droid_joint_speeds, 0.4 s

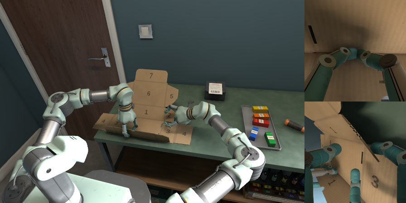R joints 91 47 -91 86 -65 52 -45, 617 -125 871, 28 78 -56, -44 -41 -80, 53, tips 0 -34 147, 31 18 147, -29 17 147. L joints 104 19 -99 86 -103 109 -29, 495 63 839, -16 -1 -99, 52 -85 -7, 3, tips 0 9 146, 7 0 147, -11 -7 146. Torso joints 174. Base. Camera -129 -316 1580, 74 27 -61, 28 -96 -9

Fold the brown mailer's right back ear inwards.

[0.02, -0.23, 0.06, -0.02, 0.03, 0.14, -0.12, 0.64, 0.000, 0.000, 0.000, -0.003, -0.001, -0.002, 0.000, 0.000, 0.000, 0.00, 0.00, 0.00, -0.01, 0.00, 0.00, -0.01, 1.00, 0.000, 0.000, 0.000, 0.000, 0.000, 0.000, 0.000, 0.000, 0.000, 0.000, 0.000, 0.000, 0.000]
